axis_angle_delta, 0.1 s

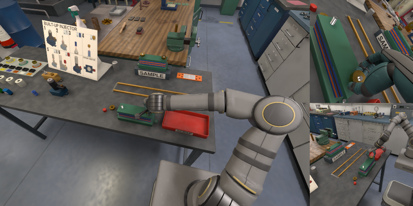R 374 296 90, -1 -1 -100, 87 50 -2, 23, tips 15 21 104, 18 56 105, 3 57 105. Base. Head 13 52. Camera 12 177 646, 60 14 -79, 23 -97 0

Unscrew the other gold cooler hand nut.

position: 0.1 -0.2 0.1; rotation: 0.01 -0.01 1.00 33.0; gripper: 0.9; thumb: -0.2 1.6 -0.4; index: -0.1 -1.3 -0.4; middle: 0.0 -0.4 -0.1
base: 0.0 0.0 0.0
head: 0.2 0.1
